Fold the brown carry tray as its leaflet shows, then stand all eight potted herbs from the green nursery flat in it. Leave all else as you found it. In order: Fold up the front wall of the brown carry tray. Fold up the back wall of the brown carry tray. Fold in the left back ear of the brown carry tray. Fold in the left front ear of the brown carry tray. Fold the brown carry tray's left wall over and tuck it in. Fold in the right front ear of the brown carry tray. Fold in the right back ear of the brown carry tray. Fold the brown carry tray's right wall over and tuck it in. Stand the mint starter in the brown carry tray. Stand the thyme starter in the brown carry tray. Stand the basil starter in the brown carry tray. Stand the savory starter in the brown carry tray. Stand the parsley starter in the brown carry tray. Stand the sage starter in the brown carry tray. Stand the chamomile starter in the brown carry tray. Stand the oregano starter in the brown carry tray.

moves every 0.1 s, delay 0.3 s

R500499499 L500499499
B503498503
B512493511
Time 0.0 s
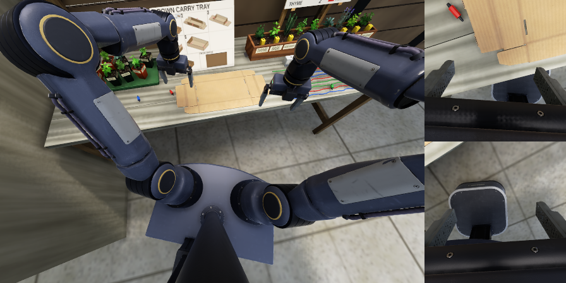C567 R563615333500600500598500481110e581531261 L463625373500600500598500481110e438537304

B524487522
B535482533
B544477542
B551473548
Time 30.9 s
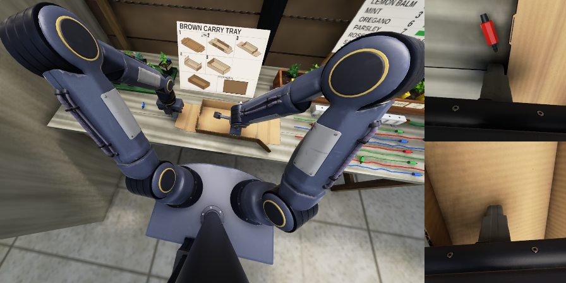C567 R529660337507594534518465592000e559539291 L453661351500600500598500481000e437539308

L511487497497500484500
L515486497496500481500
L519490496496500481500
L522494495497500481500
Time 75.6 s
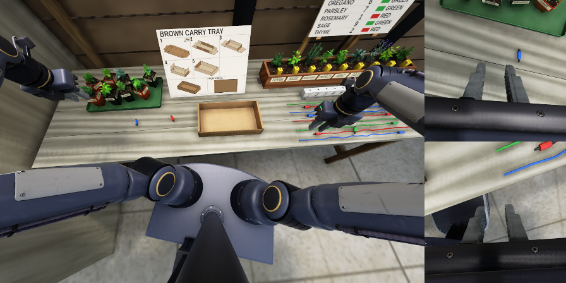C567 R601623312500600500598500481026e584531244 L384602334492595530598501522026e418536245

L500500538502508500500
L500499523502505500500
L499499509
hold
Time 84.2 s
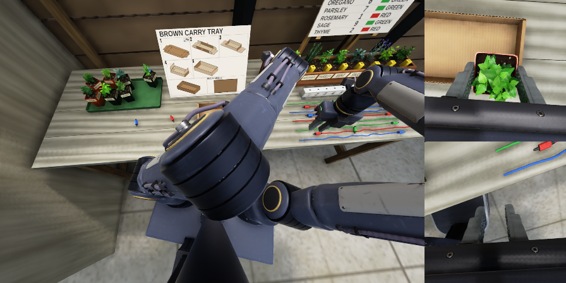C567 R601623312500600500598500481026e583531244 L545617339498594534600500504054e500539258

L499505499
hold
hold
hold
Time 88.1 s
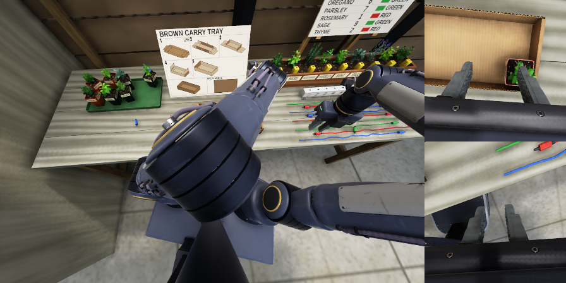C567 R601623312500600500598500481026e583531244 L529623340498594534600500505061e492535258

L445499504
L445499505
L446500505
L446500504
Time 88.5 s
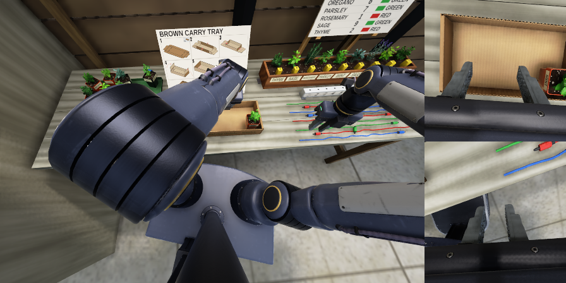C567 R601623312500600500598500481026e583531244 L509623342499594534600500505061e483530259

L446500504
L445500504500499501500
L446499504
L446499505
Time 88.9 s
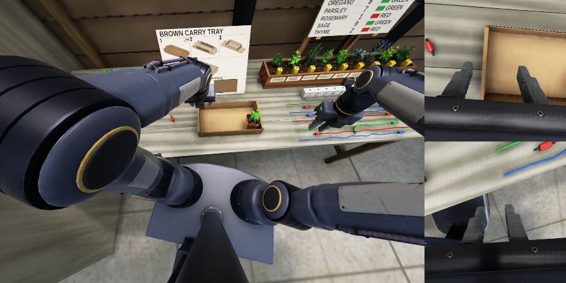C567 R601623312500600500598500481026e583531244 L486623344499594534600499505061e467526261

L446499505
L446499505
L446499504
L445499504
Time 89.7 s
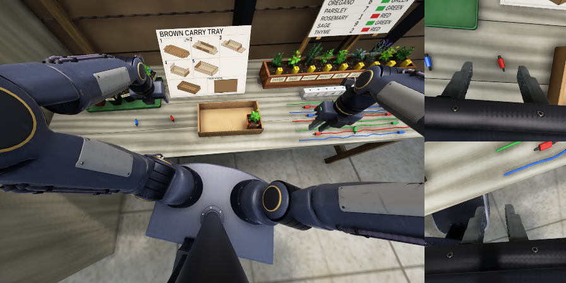C567 R601623312500600500598500481026e583531244 L441624348498594534600500505061e443526263

L446499504500499501500e484504514
L446499505e475507510
L445500504
L446500504
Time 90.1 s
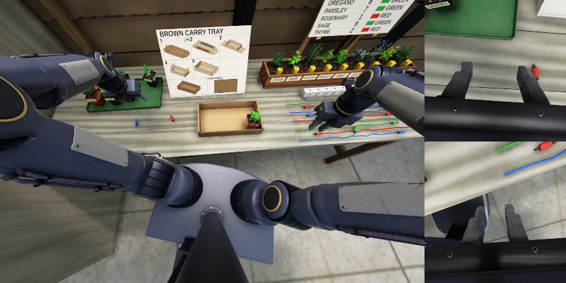C567 R601623312500600500598500481026e583531244 L417624351499594534600499506061e437527267

L446500504
L446499504
L446499504
L447499504
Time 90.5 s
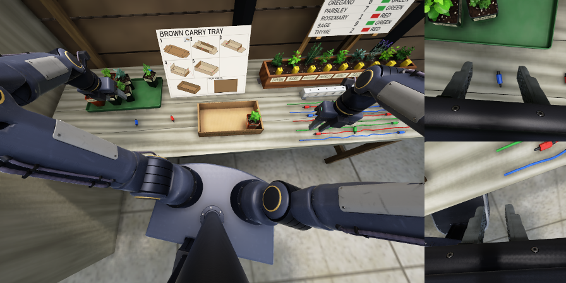C567 R601623312500600500598500481026e583531244 L395624353498594534600500507061e424531270

L447500505
L447500505
L446500504e464533505
L459499503
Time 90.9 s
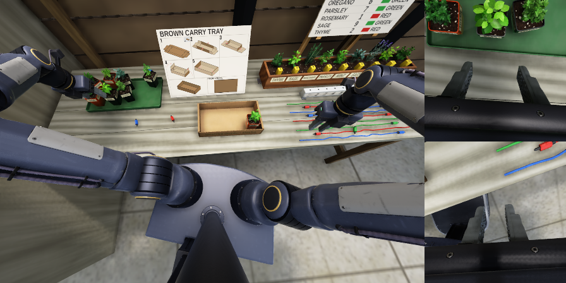C567 R601623312500600500598500481026e584531244 L369624356498594534600500507061e403544271

L479500501
hold
L502498499
hold
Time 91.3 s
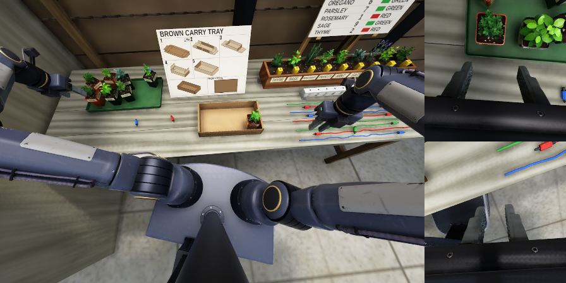C567 R601623312500600500598500481026e584531244 L351624358498594534600499507061e393554273

hold
hold
L502498500
hold
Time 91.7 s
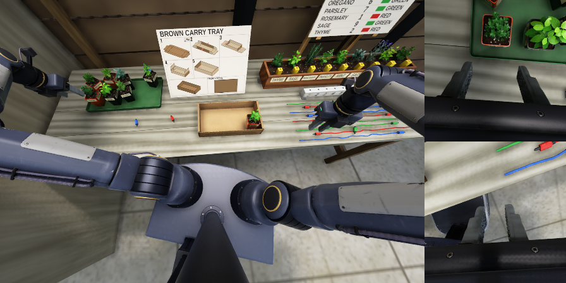C567 R601623312500600500598500481026e584531244 L350624358498594534600500507061e392554273

hold
hold
L499511513500500500511
L498523528
L498530532e480532522
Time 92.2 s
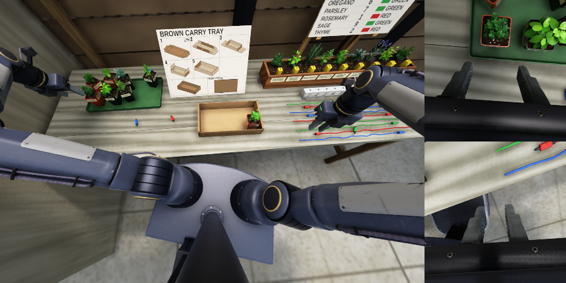C567 R601623312500600500598500481026e584531244 L350624358498594534600500507061e392554273

L498529527
L498526518
L499523512
L500518507e493515504
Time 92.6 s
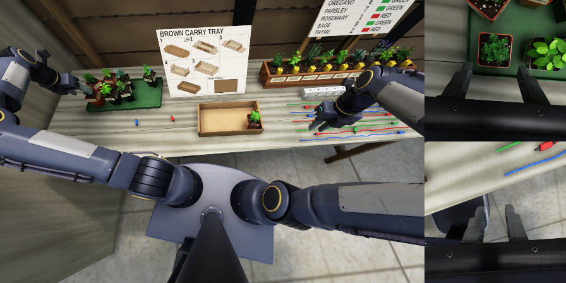C567 R601623312500600499598500481026e584531244 L349635370498594534600500507072e385565281

L501513504e493513501
L500507501
hold
hold
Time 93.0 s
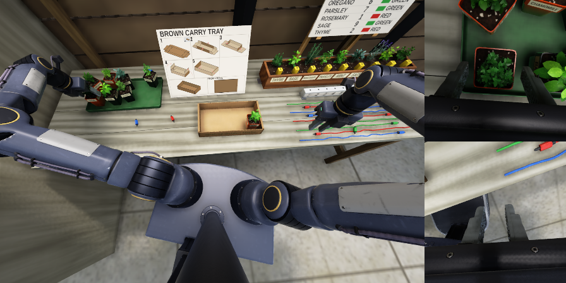C567 R601623312500600500598500481026e584531244 L349643374498594534600500507072e383571285

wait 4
L500498498
hold
hold
hold
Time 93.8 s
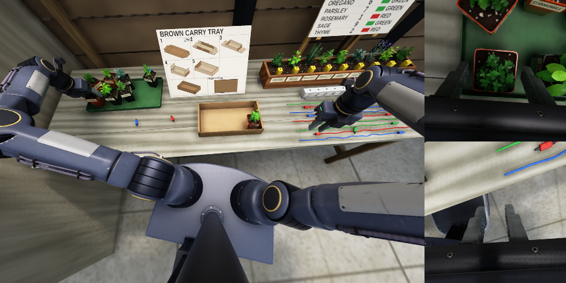C567 R601623312500600499598500481026e584531244 L348645374498594534600500507072e382573285

L501499499500500500460
L501499499500500500460
L501499499500500500460
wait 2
L501499499501500500460
L500499499501500500490
L500499499500500500490
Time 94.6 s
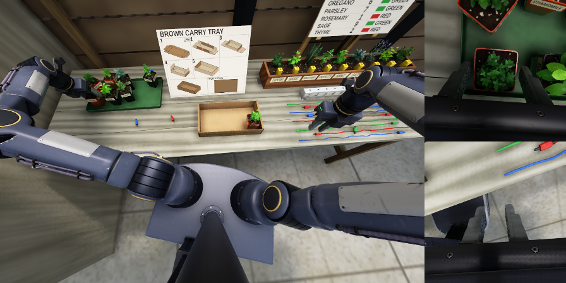C567 R601623312500600499598500481026e584531244 L348645374498594534600500507060e382573284

L500499500500500500490
hold
L501499499
hold
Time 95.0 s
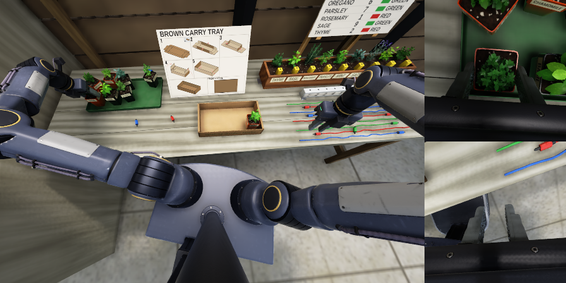C567 R601623312500600500598500481026e584531244 L348645374498594534600500507054e382573284

hold
Le497506497
Le494510495
L500497499e495509496
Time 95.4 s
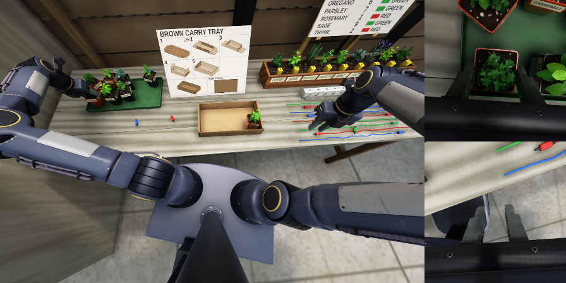C567 R601623312500600499598500481026e584531244 L348645374498594534600500507054e382573284

L500491499e498502497
L501480499
L501463499
L504452497
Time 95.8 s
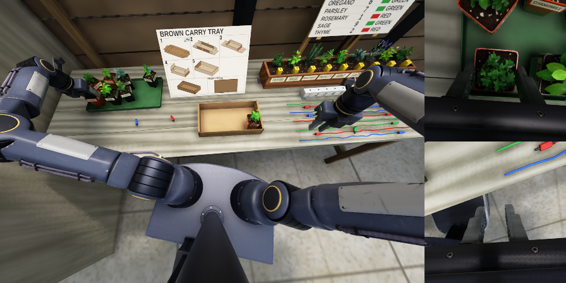C567 R601623312500600499598500481026e584531244 L348644374498594534600500507054e380575283

L511455490
L520465481
L530483472
L538496467
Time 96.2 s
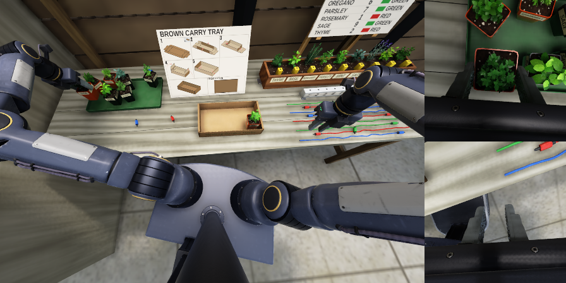C567 R601623312500600499598500481026e584531244 L349629373498594534600500507054e382571282

L542502468
L545502472
L549502476e533468482
L550501481
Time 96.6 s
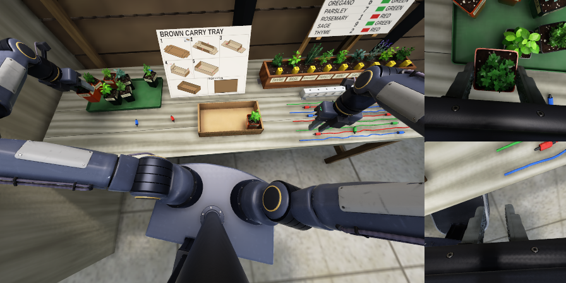C567 R601623312500600499598500481026e584531244 L362623362497594535600500507054e389558270

L552500486
L552500489
L553501490
L551501491500501500500
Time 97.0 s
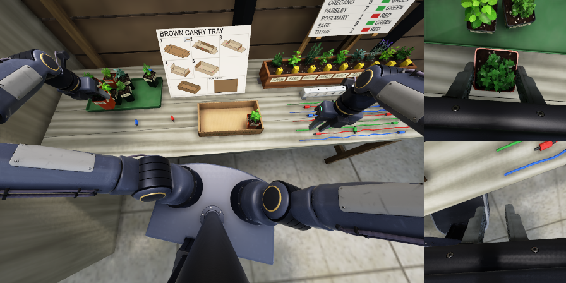C567 R601623312500600499598500481026e584531244 L382624353497594534600500507054e402544262

L552500491
L552499491
L552499491
L553500491
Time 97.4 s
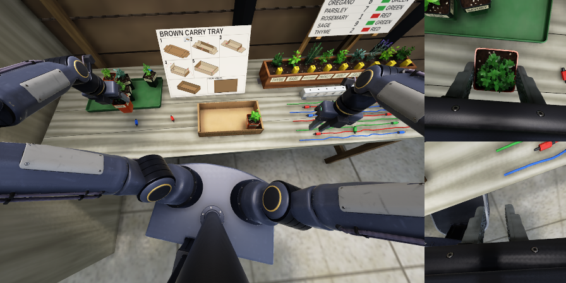C567 R601623312500600499598500481026e583531244 L404625349497594534600501507054e414536259

L552500491
L552500491
L552500491
L552500491
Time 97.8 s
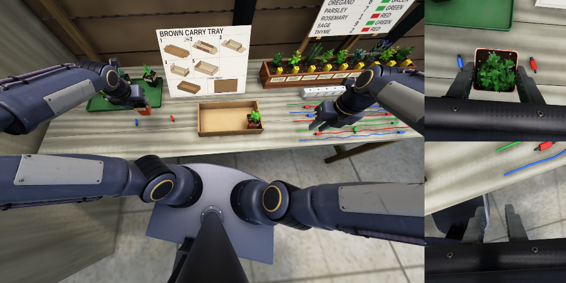C567 R601623312500600499598500481026e583531244 L427625345497594534600501507054e415536256

L552500491500501499500
L552500491
L553500491
L552500491
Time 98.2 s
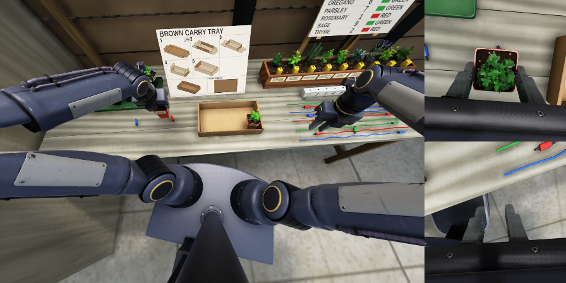C567 R601623312500600500598500481026e583531244 L448625342497594535600501506054e417534259

L552500491
L552500491
L548500492
L543500493e531493516
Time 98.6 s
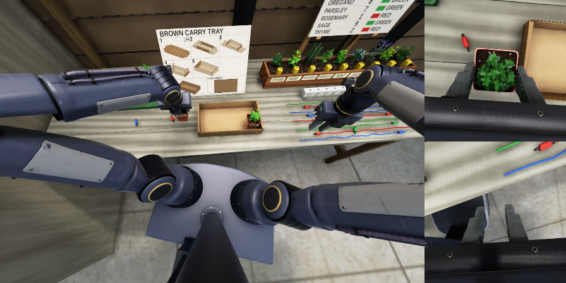C567 R601623312500600500598500481026e583531244 L473626337498594534600500506054e426530270

L536499494
L527499495
L512499497
L503499498
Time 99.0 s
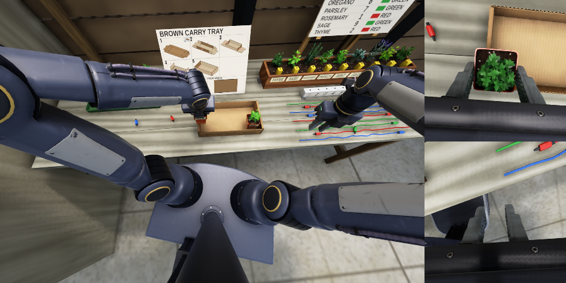C567 R601623312500600500598500481026e583531244 L490626334498594534600500506054e436528277

hold
hold
hold
hold
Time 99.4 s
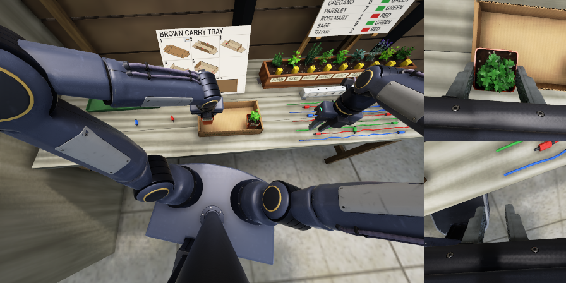C567 R601623312500600500598500481026e583531244 L495626333498594534600500506054e441528278

L498500500
L498500501
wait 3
L499516499
L499533499
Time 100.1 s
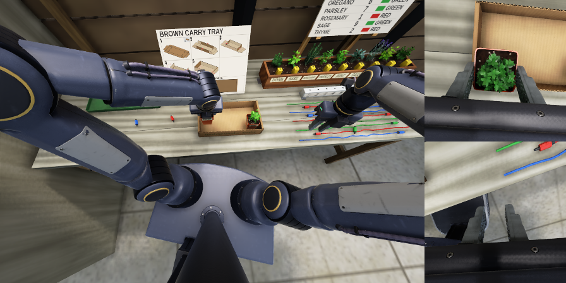C567 R601623312500600500598500481026e583531244 L495626334498594534600500506054e441528279

L499539499
L500534498500501500500
L499524498
L499513498
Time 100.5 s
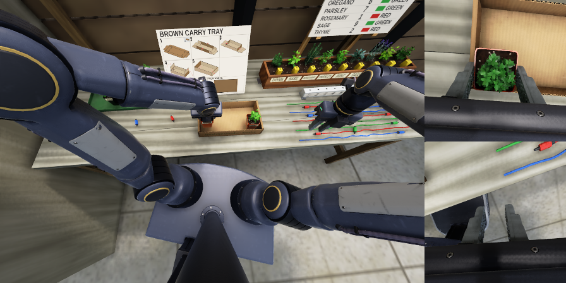C567 R601623312500600500598500481026e583531244 L495638334498594534600500506054e450528283

L499505499
hold
hold
L499501499500500500510
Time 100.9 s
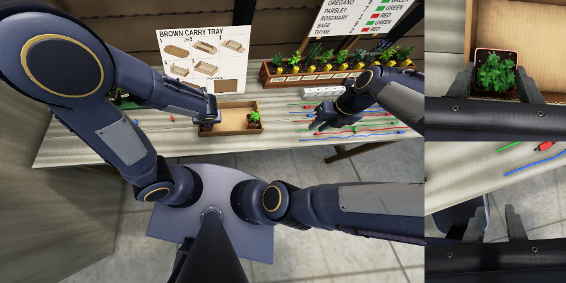C567 R601623312500600500598500481026e583531244 L495645334498594534600500505054e456528287

L499501499500500500507
hold
hold
hold
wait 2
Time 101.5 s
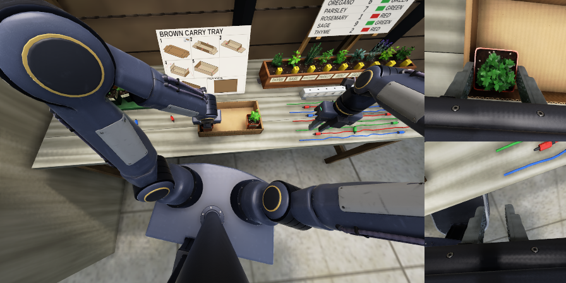C567 R601623312500600500598500481026e583531244 L495645334498594534600500505061e456528287

hold
L500496500
L500490500
L499480499
L499467499
L495458501500501500500
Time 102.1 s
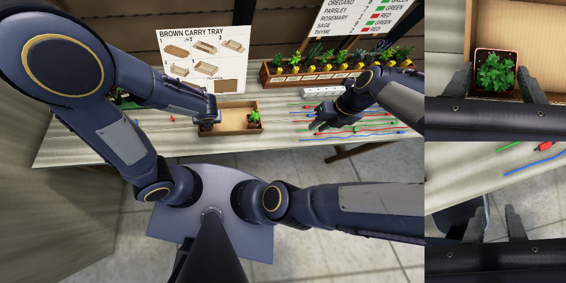C567 R601623312500600500598500481026e583531244 L495644334498594534600500505061e456528287

L488456503500504501500
L476466506499508501500
L463482511499512501500
L453494514499514501500
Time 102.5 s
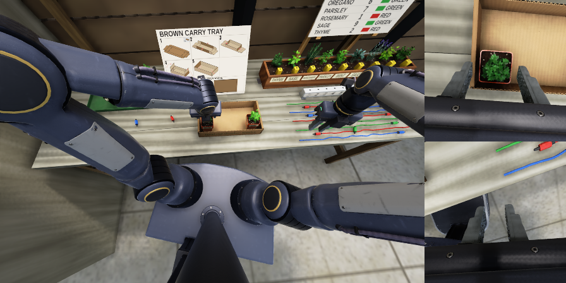C567 R601623312500600500598500481026e583531244 L493628335499594534600500502061e440528279

L451499513499515501500
L450499513499516501500
L452499514499516502500
L452499514499516502500
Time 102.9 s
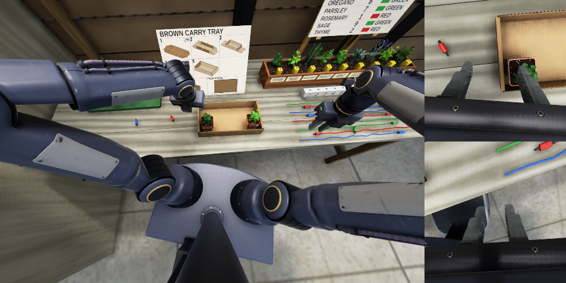C567 R601623312500600499598500481026e583531244 L478623339504595532599501486061e429530272

L452499514499516501500
L451499514500516501500
L452499513500516502500
L452499513499517502500
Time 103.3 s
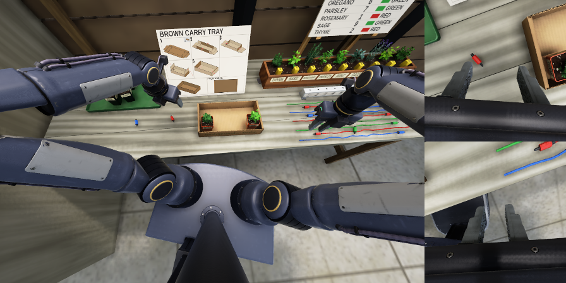C567 R601623312500600500598500481026e583531244 L457623346510595529593502463061e422532266

L451499514499517502500
L451499514499516502500
L451500513499516502500
L452500513499516502500e519500539
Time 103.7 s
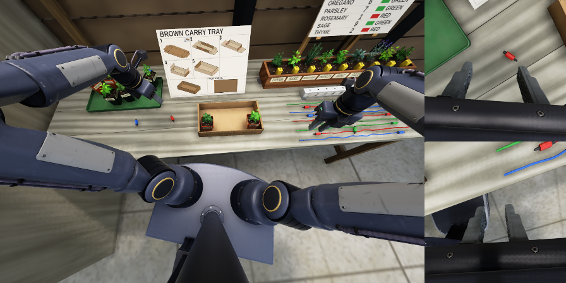C567 R601623312500600500598500481026e583531244 L434623353515596524580502440061e425531269

L451499513500516501500e516504544
L452499513500517501500
L450499513499517502500
L451500514499516502500
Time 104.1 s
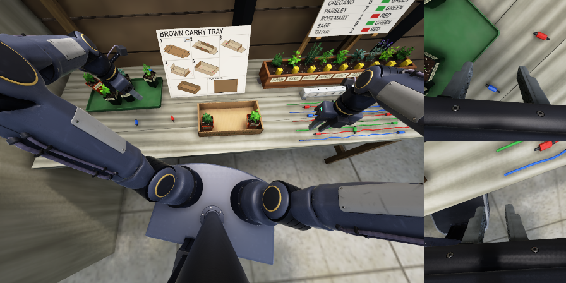C567 R601623312500600500598500481026e583531244 L416623358518596519566502425061e431530280

L451499513499516501500
L450499513499516501500
L451499513500516501500
L451499513500516502500
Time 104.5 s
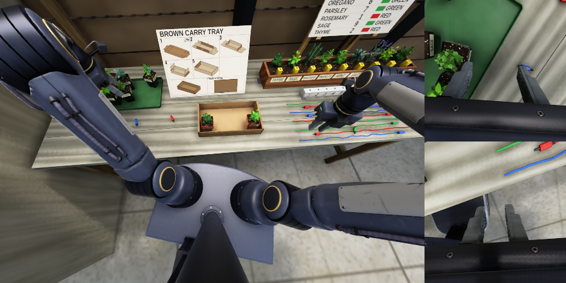C567 R601623312500600500598500481026e583531244 L393622365521597512544502410061e430539303

L451499513500516502500
L458499511499513501500
L471500507500509501500
L481499505500506501500
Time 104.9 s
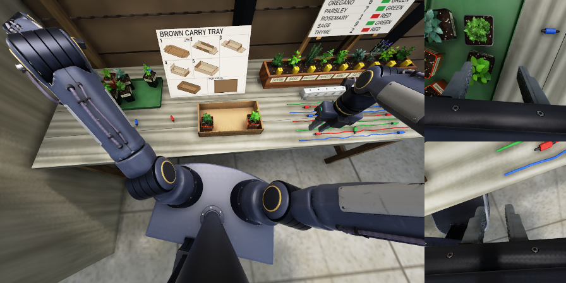C567 R601623312500600500598500481026e583531244 L372622371521598506521501402061e418555317

L485497505500505501500
L484498505500505501500
L483499505500505500500
L488500502500504500500
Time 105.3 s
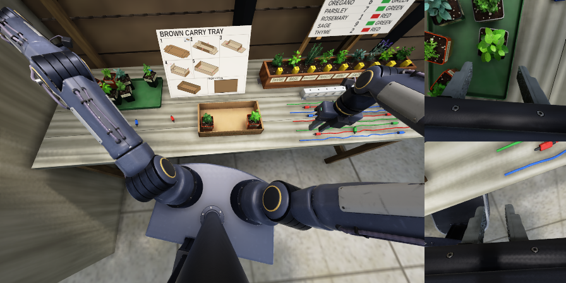C567 R601623312500600500598500481026e584531244 L362622374521598502510500400061e408568321

hold
hold
hold
hold
